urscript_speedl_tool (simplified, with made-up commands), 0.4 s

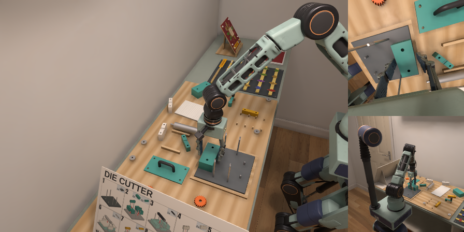R 115 766 649, 1 100 0, -91 1 42, 69. Base. Camera 1657, -3 65 76, 100 4 0

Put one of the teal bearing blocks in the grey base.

speedl(in_tool([-0.018, 0.044, -0.106, 0.00, 0.00, -0.35]), a=5)
rq_move(127)
set_base([0.000, 0.000, 0.000])
